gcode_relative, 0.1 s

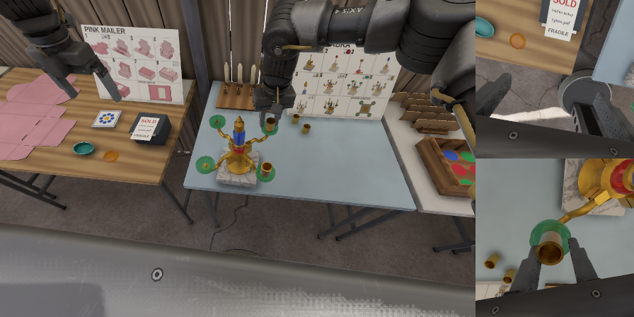R 567 -38 176, 1 0 -100, -26 96 0, 36. L 474 421 314, 0 0 -100, 0 -100 0, 110. Base. Camera 120 8 635, 54 7 -84, 12 -99 0

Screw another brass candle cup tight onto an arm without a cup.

T1 G91 G1 X0.0 Y-0.1 Z0.4 A0.0 B0.0 C10.5 S36.2
